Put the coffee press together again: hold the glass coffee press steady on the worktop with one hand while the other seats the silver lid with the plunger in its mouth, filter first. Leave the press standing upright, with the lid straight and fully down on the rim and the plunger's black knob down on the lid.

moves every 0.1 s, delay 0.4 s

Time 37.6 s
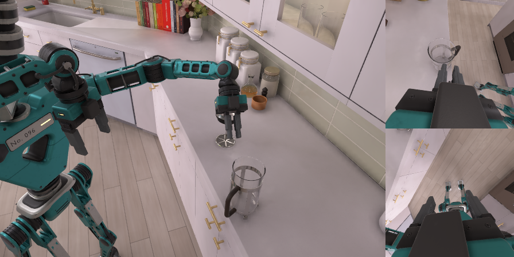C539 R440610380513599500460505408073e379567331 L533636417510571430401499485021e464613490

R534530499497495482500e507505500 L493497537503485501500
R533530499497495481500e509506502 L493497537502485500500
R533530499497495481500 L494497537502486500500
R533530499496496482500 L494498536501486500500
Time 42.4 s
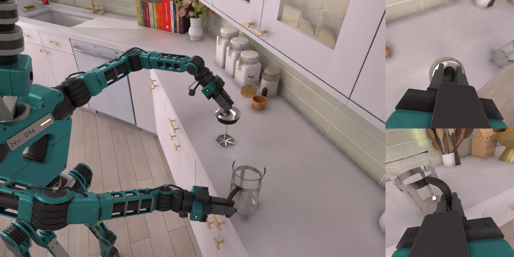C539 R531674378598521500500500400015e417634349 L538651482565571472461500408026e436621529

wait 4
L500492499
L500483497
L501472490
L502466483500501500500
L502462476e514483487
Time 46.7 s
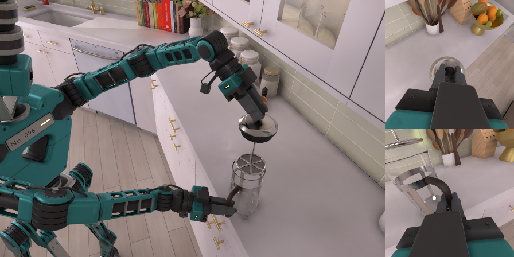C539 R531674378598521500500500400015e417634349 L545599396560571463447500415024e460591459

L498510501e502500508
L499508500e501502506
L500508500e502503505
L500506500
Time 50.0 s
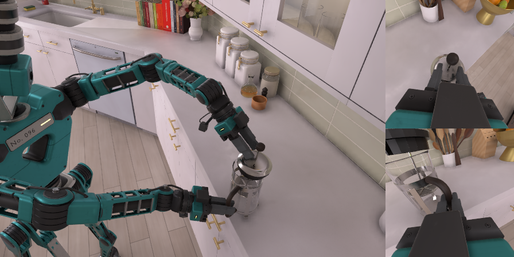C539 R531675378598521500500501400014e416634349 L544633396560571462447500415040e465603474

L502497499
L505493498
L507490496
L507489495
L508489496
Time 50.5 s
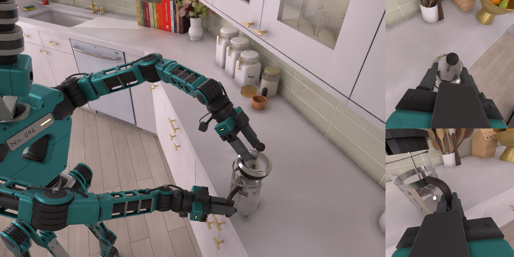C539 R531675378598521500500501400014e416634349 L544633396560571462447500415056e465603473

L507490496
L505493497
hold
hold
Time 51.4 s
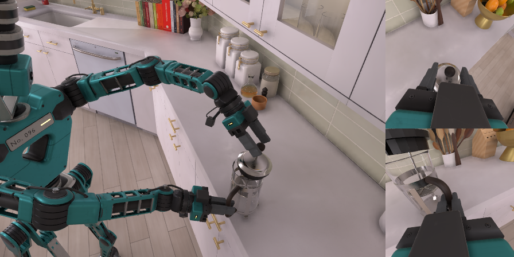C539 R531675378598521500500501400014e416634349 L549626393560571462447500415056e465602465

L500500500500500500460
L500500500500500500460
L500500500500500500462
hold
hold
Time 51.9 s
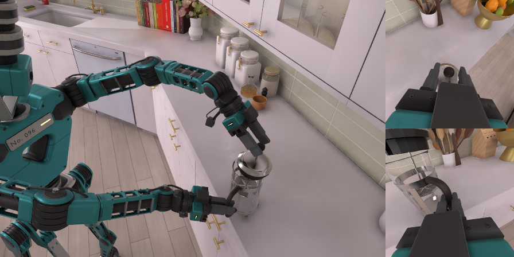C539 R531675378598521500500501400014e416634349 L549626393560571462447500415043e465602464

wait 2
L499497501500500499500
L498494502499500499500
L497493503498500498500
L495495504498500497500
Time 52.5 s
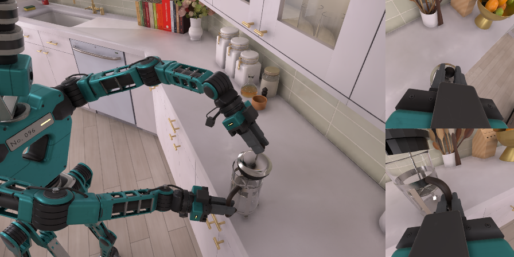C539 R531675378598521500500501400014e416634349 L549626393560571462447500415024e465602464

L494496505498500497500
L494497505498500497500
L494498504498500497500
L494498504498500497500
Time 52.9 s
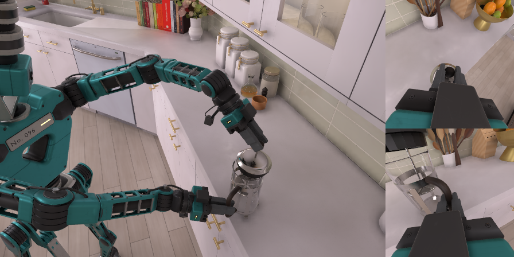C539 R531675378598521500500501400014e416634349 L548624394562569461447500415024e465601467

hold
hold
L500500500500500500500
hold
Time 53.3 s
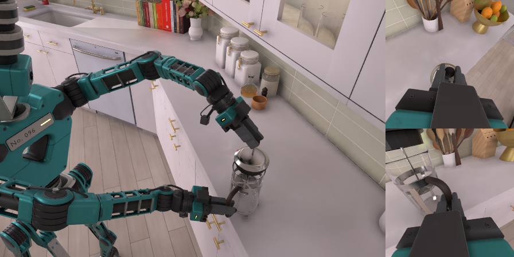C539 R531675378598521500500501400014e416634349 L545623396565564459447500415024e465601474

hold
L500503501
L500506501499500500500
L500507501
L500506500
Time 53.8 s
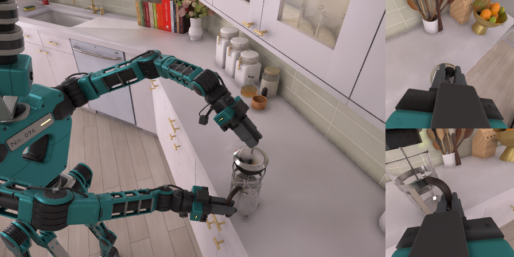C539 R531675378598521500500501400014e416634349 L545623396565563459447499415024e464601476

L500506499e499499501
L500507500
L499506500
L500507500
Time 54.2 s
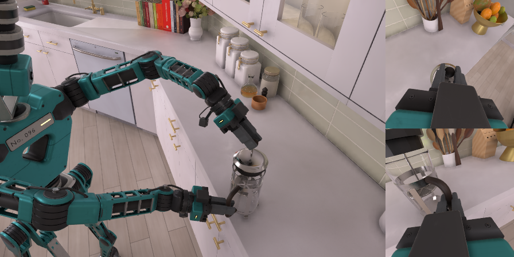C539 R531675378598521500500501400014e416634349 L545625396565563458447499415024e465602477

hold
hold
hold
L499503500
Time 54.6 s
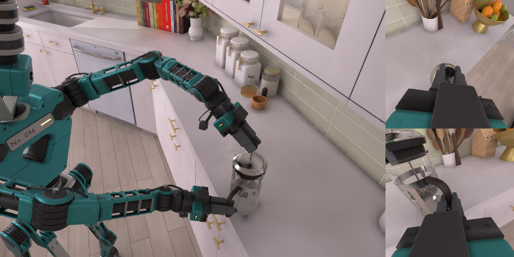C539 R531675378598521500500501400014e416634349 L545628396565563458447499415024e465602477

L500506500
L500508501
L500508501
L500509500
L500509500
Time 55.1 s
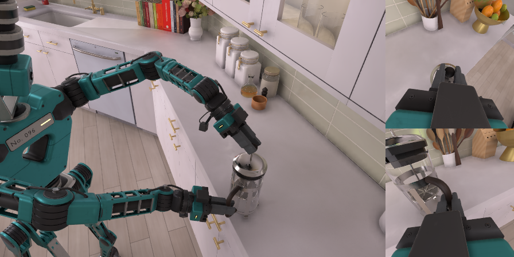C539 R531675378598521500500501400014e416634349 L545629396565563458447499415024e465603477

L500509500
L500509500
L500509500
L500508500
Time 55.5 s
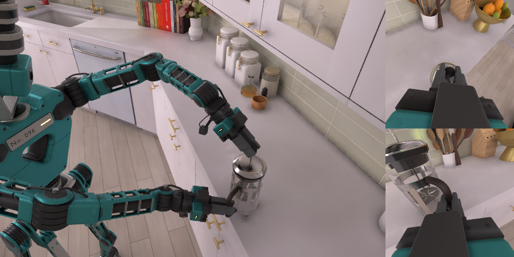C539 R531675378598521500500501400014e416634349 L545633396565563458447498415024e465605478

L500508500
L500508500
L500509500
L500508500
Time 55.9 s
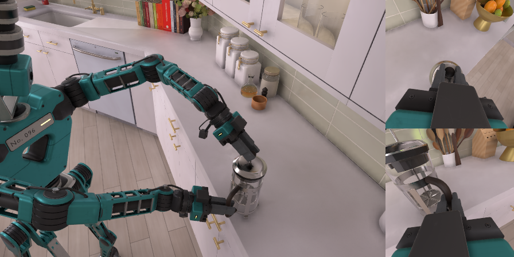C539 R531675378598521500500501400014e416634349 L545637396565563458447498415024e465606479

hold
hold
R500500500500500500529 L500504500500500501532
hold
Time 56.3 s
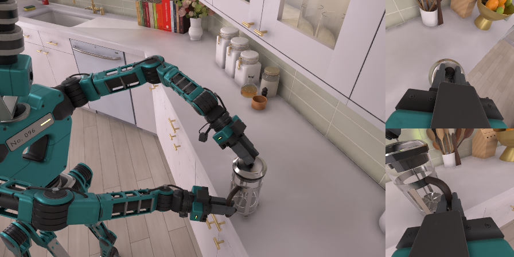C539 R531675378598521500500501400014e416634349 L545640396565563458447498415024e466608479

hold
hold
hold
L500500500500500500500
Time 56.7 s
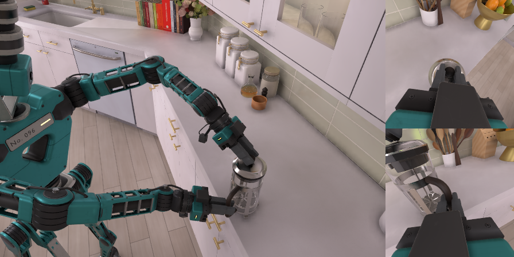C539 R531675378598521500500501400014e416634349 L545641396566562458447498415025e466608479

hold
hold
R499500500 L500498500
R492499500 L495493503
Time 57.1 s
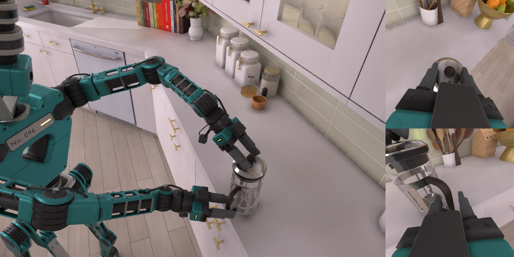C539 R531675379598521500500501400043e416634349 L545642396565563458447498415056e466608479

R483496499 L489485507e495489512
R473493496 L481476512
R464491493 L475472515500501500500
R461490486e485480462 L471482513498504498500
R463490480e482480463 L471500509495507496500
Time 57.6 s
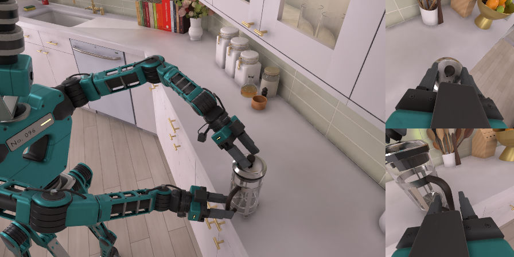C539 R529674378598521500500501400043e416634347 L543640397565563458447498415056e466608480

R465490475e479482464 L475522502493510494500
R467490471e476487464 L480539495491512492487
R469491468e473489465 L482546491490513491500
R470491469e472487469 L481544491490512490500
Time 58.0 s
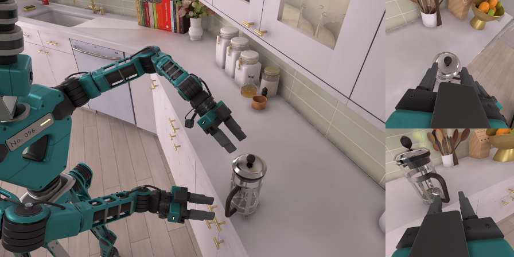C539 R513670374598521500500501400043e411626333 L532631403565560454443498418056e462603491

R471491471 L482542492491510490500
R473491473 L484538492492509490500
R473492472e470491476 L489536487492509491500
R471491471e465490476 L495536481492508491500
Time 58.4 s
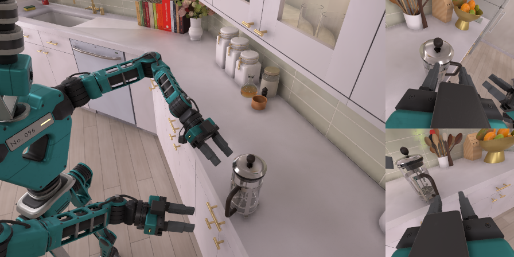C539 R499666361598521500500501400043e401620317 L523647400562545435430496429045e459614502

R471492472e464493478 L501530480494505493500
R474493474e466496482 L505519484497502496500
R482493481 L506506489
R489497489
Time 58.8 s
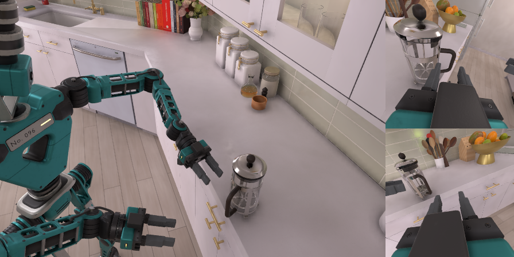C539 R488662350598521500500501400043e388615305 L517662396558529424421497439043e458633505

R495499495
hold
hold
L501501499
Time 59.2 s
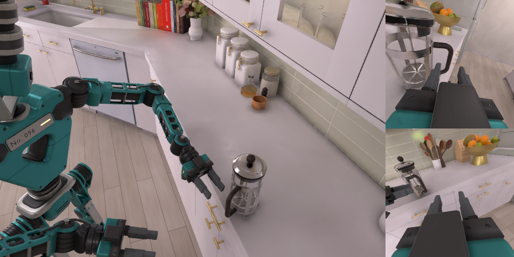C539 R476659339598521500500501400043e374613297 L519671389556520420418500443043e457647499

L505502493
L509504486
L514505480
L516506476
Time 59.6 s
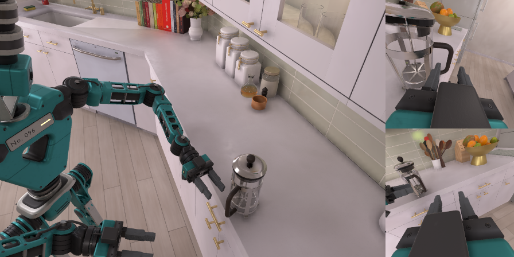C539 R476659338598521500500501400043e372613296 L519671389556521420418500443043e458647499

L514505478
L511504483
L509503487
L508503490
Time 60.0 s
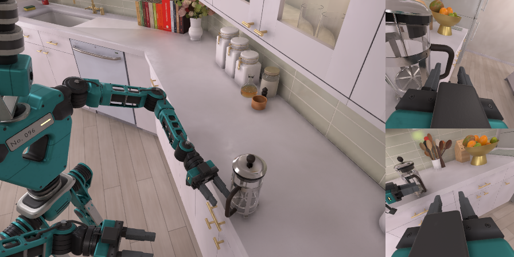C539 R476659338598521500500501400043e372613296 L524672382556521420418500443043e460648493

L505502494
hold
hold
L499500501500500500460
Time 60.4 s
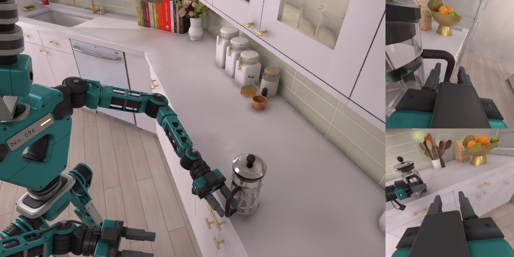C539 R476659338598521500500501400043e372613296 L529674375556521420418500443043e462650483

L500500500500500500460
L500500500500500500460
L500500500500500500460
L500500500500500500467
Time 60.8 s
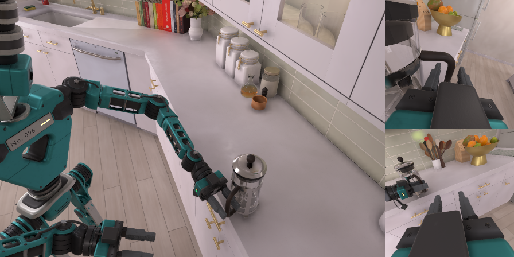C539 R476659338598521500500501400043e372613296 L530674374556521420418500443043e463650481

hold
hold
hold
hold
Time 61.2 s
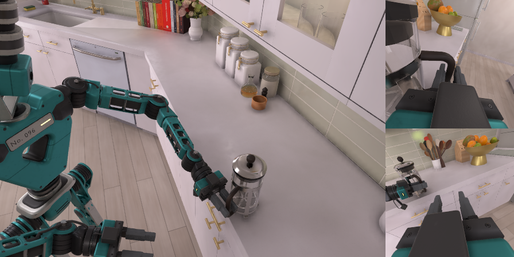C539 R476659338598521500500501400043e372613296 L530675374556521420418500443019e463650481

hold
hold
hold
L499501499
hold
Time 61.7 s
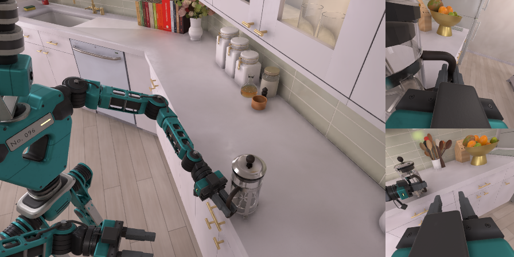C539 R476659338598521500500501400043e372613296 L530674374556520420418501443015e463650481

hold
L504500497500496501500
L509499495500492501500
L515499494500487501500e502501483
L520500495500484501500e502502477
L522500495500483501500e500505473
L522500496500482501500
R500500500 L522500497500482501500
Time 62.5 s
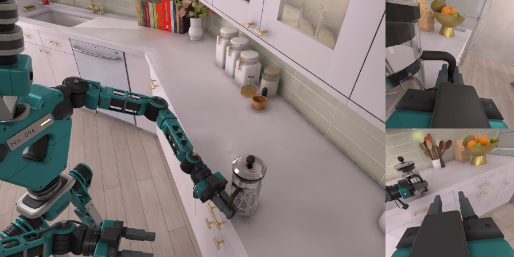C539 R476659338598521500500501400043e372613296 L531674372561520423422501438015e463651478

L521500498500482501500
L521500499500482501500
L522500499500482501500
L522501500500482500500
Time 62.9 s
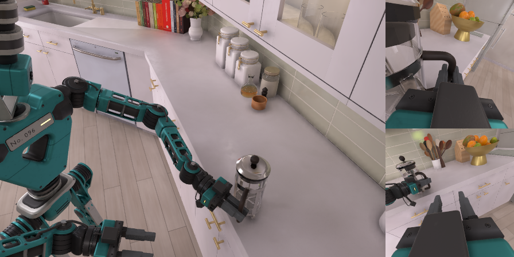C539 R476659338598521500500501400043e372613296 L540674370578521441440500420015e463653467

L520501501499483500500
L515501502499486500500
L510502502499490501500
L505502502499495501500
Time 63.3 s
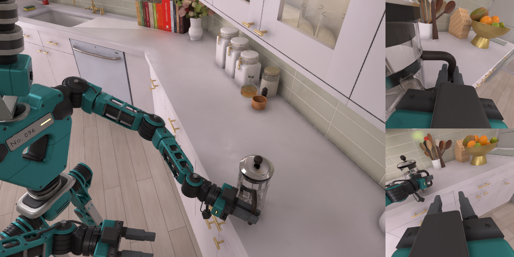C539 R476659338598521500500501400043e372613296 L550674369591521464463500407015e461654451

hold
hold
L500501501499499501529
hold
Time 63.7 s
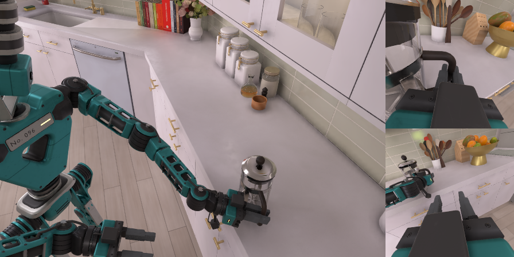C539 R476659338598521500500501400043e372613296 L557674370597520484483501401015e455649433

hold
hold
hold
hold
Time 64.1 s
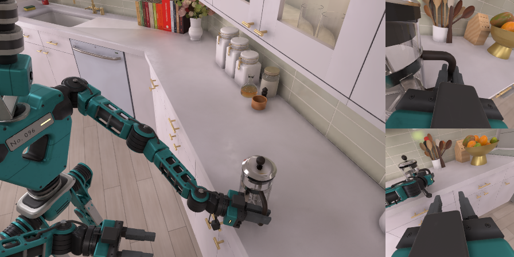C539 R476659338598521500500501400043e372613296 L557674370597520485485501401016e455649431

hold
L494498500
L486497502
L478495505
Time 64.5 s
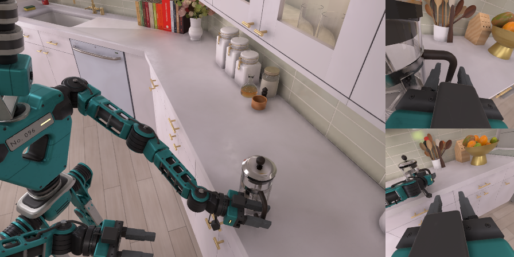C539 R476659338598521500500501400043e372613296 L557675370597521485485500401043e455649431

L471492505e509511533
L467489506
L467487506
L470486505
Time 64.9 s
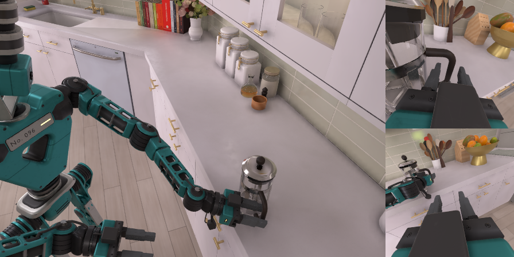C539 R476659338598521500500501400043e372613296 L553674371597521485485500401043e456651436

L473485504
L480488504
L487493503
L494497501
